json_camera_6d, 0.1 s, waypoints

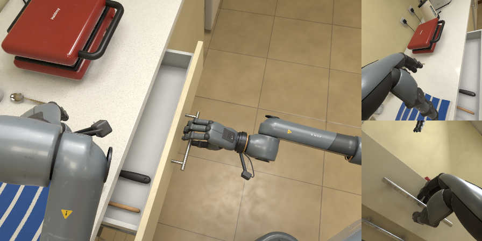R 31 57 959, -81 7 59, -53 -52 -67, 30, tips 17 22 123, 26 69 125, 6 69 125, -15 69 121. L -205 41 571, 6 48 88, 50 75 -44, 96, tips 17 13 122, 29 -106 123, 6 -107 125, -18 -107 121. Camera 905, -5 -48 -88
{"right": {"position": [0.031, 0.057, 0.959], "rotation": [-0.259, 0.851, -0.457, -0.533, -0.520, -0.667], "gripper": 0.030, "thumb": [0.017, 0.022, 0.123], "index": [0.026, 0.069, 0.125], "middle": [0.006, 0.069, 0.125], "ring": [-0.015, 0.069, 0.121]}, "left": {"position": [-0.205, 0.041, 0.571], "rotation": [0.866, -0.460, 0.196, 0.497, 0.748, -0.441], "gripper": 0.096, "thumb": [0.017, 0.013, 0.122], "index": [0.029, -0.106, 0.123], "middle": [0.006, -0.107, 0.125], "ring": [-0.018, -0.107, 0.121]}}

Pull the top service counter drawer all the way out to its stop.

{"right": {"position": [0.028, 0.056, 0.962], "rotation": [-0.260, 0.850, -0.458, -0.533, -0.522, -0.666], "gripper": 0.025, "thumb": [0.017, 0.025, 0.123], "index": [0.026, 0.066, 0.125], "middle": [0.006, 0.065, 0.125], "ring": [-0.015, 0.065, 0.121]}, "left": {"position": [-0.204, 0.041, 0.570], "rotation": [0.866, -0.459, 0.196, 0.496, 0.748, -0.441], "gripper": 0.096, "thumb": [0.017, 0.013, 0.122], "index": [0.029, -0.106, 0.123], "middle": [0.006, -0.107, 0.125], "ring": [-0.018, -0.107, 0.121]}}
